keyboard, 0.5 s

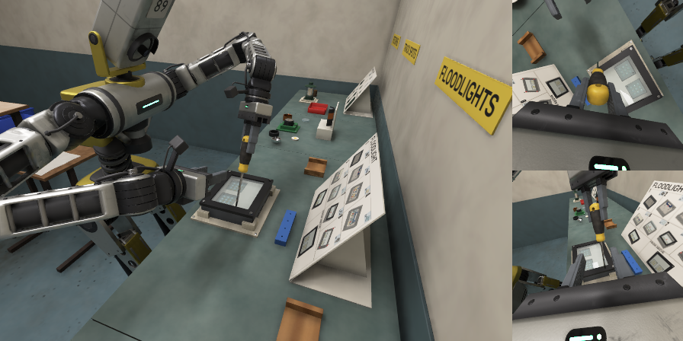R -91 327 541, 48 28 83, 87 -9 -48, 46. L -11 316 665, -16 93 -33, -42 24 88, 32. Base. Camera 566, 2 50 86, 100 -4 0

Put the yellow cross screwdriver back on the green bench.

R> d5 w16 L> a8 w24 k5 q14 j11 x32
